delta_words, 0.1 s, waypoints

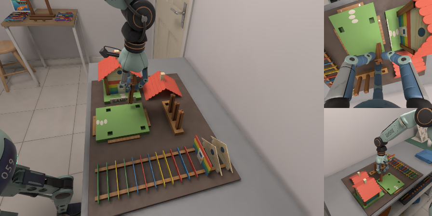R -83 368 486, -12 99 7, 49 -1 87, 16, tips 0 -15 146, 14 8 146, -14 9 146. Base. Camera 1320, 6 70 71, 100 -8 0

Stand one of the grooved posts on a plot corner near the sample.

R left 48 down 2 near 14 tipaway 1 tipleft 3 close 15t500503499i496497498m503498499 B500500500
